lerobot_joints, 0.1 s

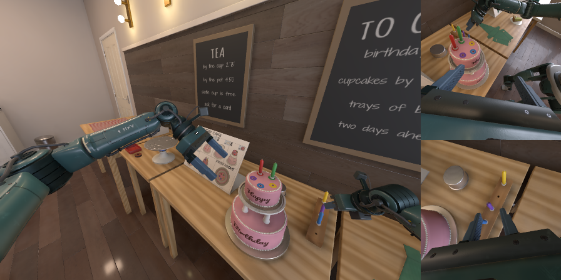R joints 38 53 -32 93 -130 68 18, 587 -373 131, 59 3 -81, 7 -100 1, 39. L joints 89 42 -72 91 -52 73 -50, 471 61 346, -12 -76 -64, -99 16 0, 110. Torso joints 392. Base. Camera 120 18 575, 90 17 -40, 19 -98 0
{"right_j1.pos": 38.0, "right_j2.pos": 53.0, "right_j3.pos": -31.7, "right_j4.pos": 92.6, "right_j5.pos": -129.7, "right_j6.pos": 67.9, "right_j7.pos": 18.2, "right_grip.pos": 35, "left_j1.pos": 89.1, "left_j2.pos": 42.2, "left_j3.pos": -72.2, "left_j4.pos": 91.3, "left_j5.pos": -52.2, "left_j6.pos": 73.4, "left_j7.pos": -50.1, "left_grip.pos": 100, "t1.pos": 392.0, "forward.pos": 0.0, "left.pos": 0.0, "turn_left.pos": 0.0}

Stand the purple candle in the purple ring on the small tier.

{"right_j1.pos": 38.2, "right_j2.pos": 52.4, "right_j3.pos": -32.0, "right_j4.pos": 91.7, "right_j5.pos": -130.1, "right_j6.pos": 67.6, "right_j7.pos": 17.9, "right_grip.pos": 35, "left_j1.pos": 89.1, "left_j2.pos": 42.1, "left_j3.pos": -72.3, "left_j4.pos": 91.3, "left_j5.pos": -52.2, "left_j6.pos": 73.4, "left_j7.pos": -50.1, "left_grip.pos": 100, "t1.pos": 391.9, "forward.pos": 0.0, "left.pos": 0.2, "turn_left.pos": 0.0}
